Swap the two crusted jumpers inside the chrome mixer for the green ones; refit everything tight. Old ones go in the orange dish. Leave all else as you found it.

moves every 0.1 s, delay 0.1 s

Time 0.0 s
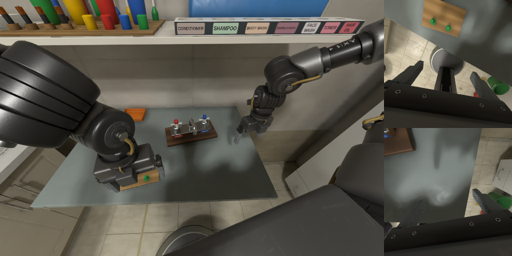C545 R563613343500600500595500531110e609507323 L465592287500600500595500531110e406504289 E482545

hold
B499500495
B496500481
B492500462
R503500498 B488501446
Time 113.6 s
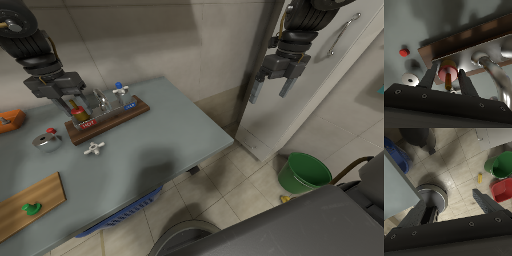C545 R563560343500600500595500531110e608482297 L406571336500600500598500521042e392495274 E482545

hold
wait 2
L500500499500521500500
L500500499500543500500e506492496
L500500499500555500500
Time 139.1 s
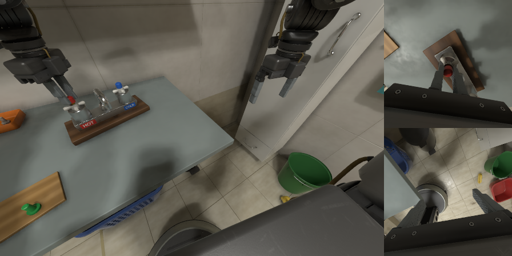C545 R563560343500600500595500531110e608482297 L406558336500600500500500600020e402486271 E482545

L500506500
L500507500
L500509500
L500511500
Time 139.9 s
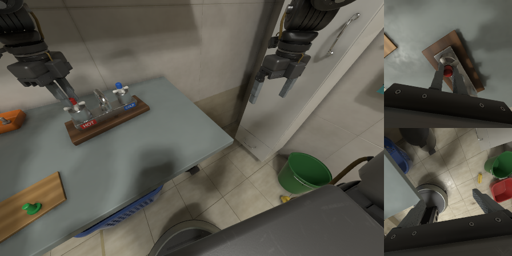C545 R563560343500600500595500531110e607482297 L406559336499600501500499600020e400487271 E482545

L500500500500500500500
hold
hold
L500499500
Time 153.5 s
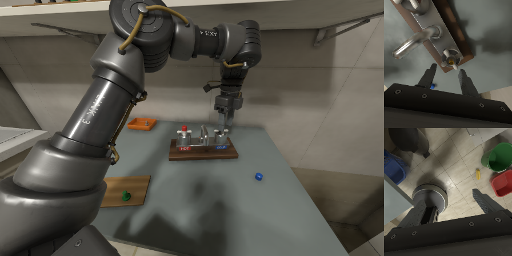C529 R626566256500600500586500449110e621488192 L532562362500600499567500575052e478493326 E531529

L498499503
hold
hold
hold
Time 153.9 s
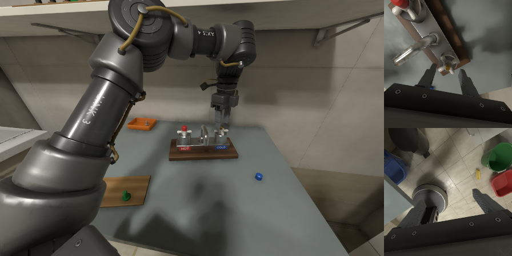C529 R626566256500600500586500449110e621488192 L531561364500600500567500575052e477493326 E531529

L500507500
L500515500
L499519500
L499517500
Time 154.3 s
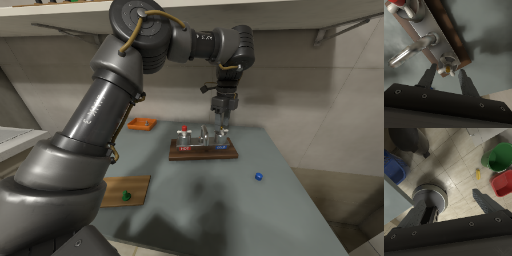C529 R626566256500600500586500449110e621488192 L531566364500600500567500575052e476495329 E531529

L500511500
hold
L501501500
hold
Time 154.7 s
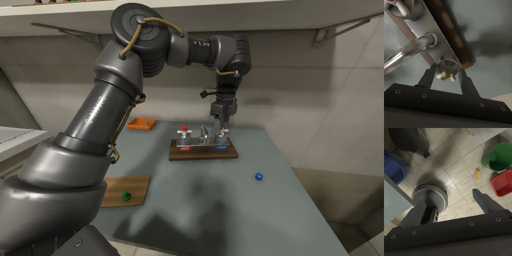C529 R626566256500600500586500449110e621488192 L531569364500600500567500575052e475496331 E531529

L500501500500500500467
hold
hold
hold
hold
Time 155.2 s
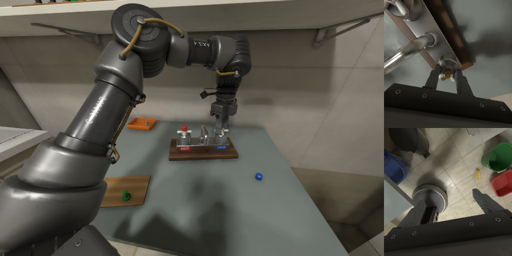C529 R626566256500600500586500449110e621488192 L531569364500600500567500575034e475496331 E531529

hold
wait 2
L500489499
L500479499
L500475500
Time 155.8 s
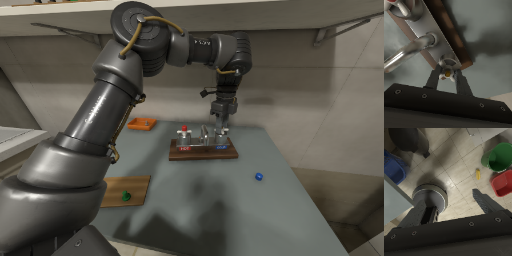C529 R626566256500600500586500449110e621488192 L531567364500600500567500575033e475495330 E531529

L500480500
L504489497
L509496494
L519500489
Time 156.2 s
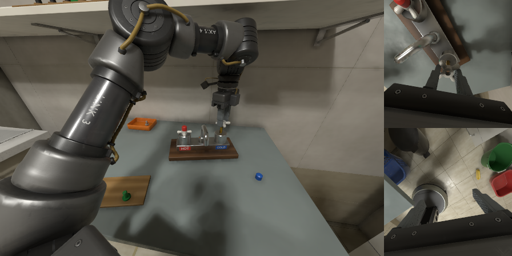C529 R626566256500600500586500449110e621488192 L532560364500600500566500575033e478492325 E531529

L526502485
L530509482
L530518483
L530528483
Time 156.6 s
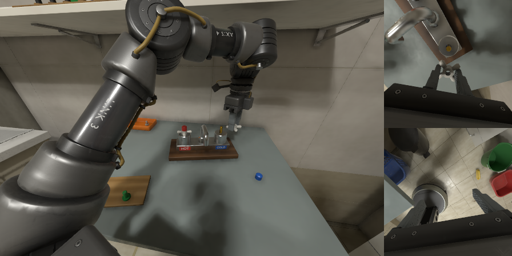C529 R626566256500600500586500449110e621488192 L542562358500600500567500575033e486494323 E531529

L530535483
L530539482
L530540482
L528538484
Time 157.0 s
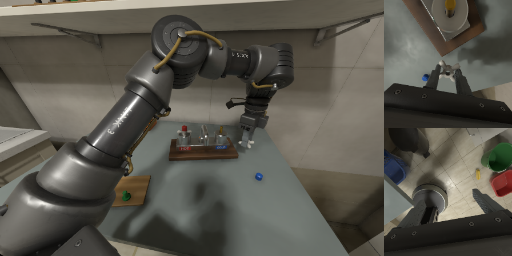C529 R626566256500600500586500449110e621488192 L556579350500600500567500575033e496504325 E531529

L524535486
L515527491
L507520495
L501511499
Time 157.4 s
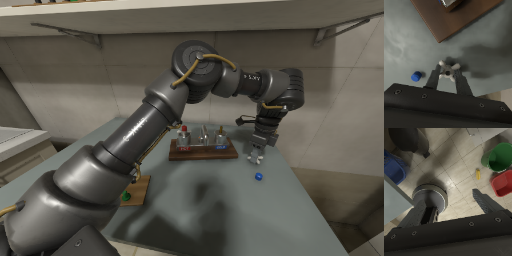C529 R626566256500600500586500449110e621488192 L563590346500600500567500575033e501510326 E531529

L499505500500500500519
L500501500
hold
hold
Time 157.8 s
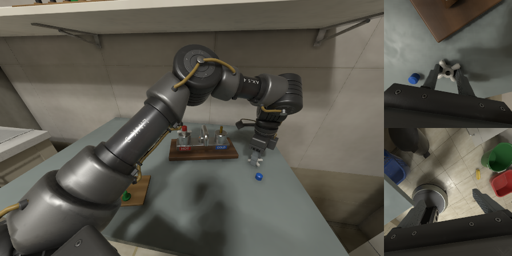C529 R626566256500600500586500449110e621488192 L563592345500600500567500575046e502512327 E531529

hold
hold
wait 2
L498487501500499500500
L495474503500497500500
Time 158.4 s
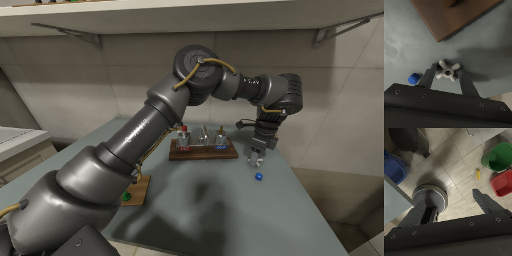C529 R626566256500600500586500449110e621488192 L563592345500600500567500575052e502512327 E531529

L486467508500493500500
L476469513500488500516
L468471519500483500500
L464472522500481500500e470480504
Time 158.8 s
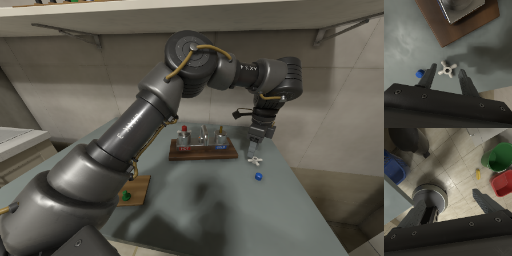C529 R626566256500600500586500449110e621488192 L558581349500600500559500581052e497505326 E531529

L462475522499480500500e470482504
L462477521499480500500e470483503
L463481521500480500500e472486502
L464484521500481501500e475488502
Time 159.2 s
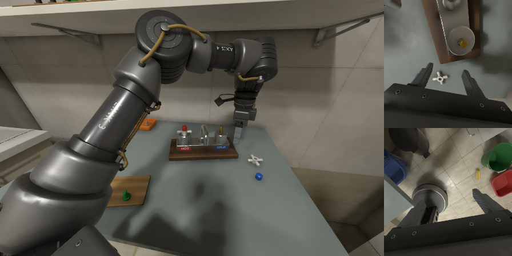C529 R626566256500600500586500449110e621488192 L543570357500600499535500594068e485498328 E531529

L471487517500485501500
L481491511500490500500
L491495505500495500500
hold
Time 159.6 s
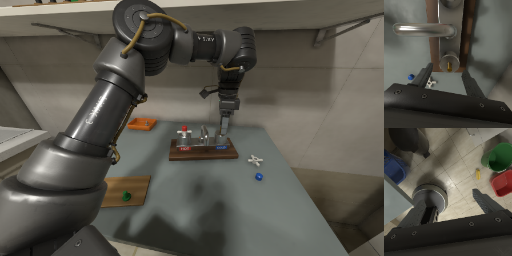C529 R627566256500600500586500449110e621488192 L531565364500600500514500599068e477495329 E531529

hold
hold
L500509500
L500519501
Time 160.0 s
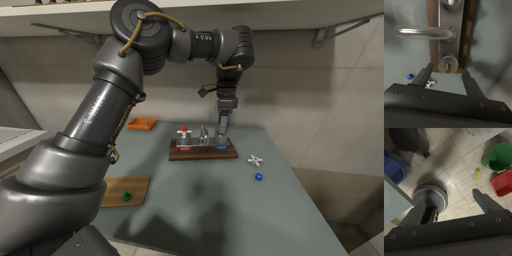C529 R626566256500600500586500449110e621488192 L531564364500600500512500599068e476494329 E531529

L500527501
L500528500
L500524499
L500518500
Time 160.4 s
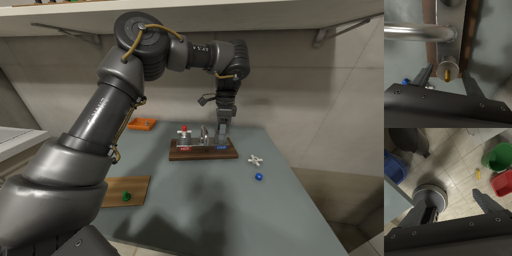C529 R626566256500600500586500449110e621488192 L531574364500600500513500599068e474499334 E531529

L500511500
hold
L500501500
hold
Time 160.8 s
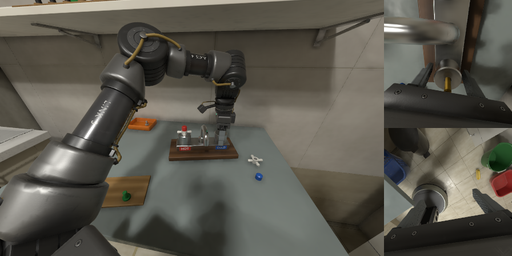C529 R626566256500600500586500449110e621488192 L531579364500600500513500599068e473501336 E531529

L500500500501500500470
hold
L500500500500500500500
hold
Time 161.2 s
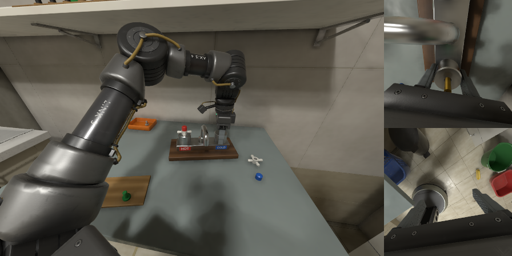C529 R626566256500600500586500449110e621488192 L531579365500600500513500599051e473501336 E531529

hold
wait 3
L500485500
L500469500
L500454499
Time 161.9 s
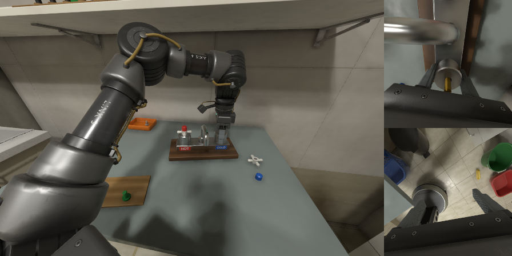C529 R626566256500600500586500449110e621488192 L531578364500600500513500599051e474501335 E531529

L500452498
L502465495e511481474
L504485489e505488483
L507498480e499493492
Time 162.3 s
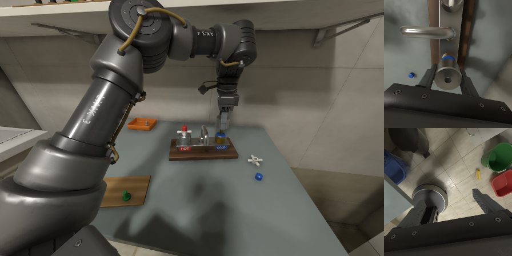C529 R626566256500600500586500449110e621488192 L531560363500600500512500599051e478491325 E531529

L510505472
L512517467
L513531465
L512541467
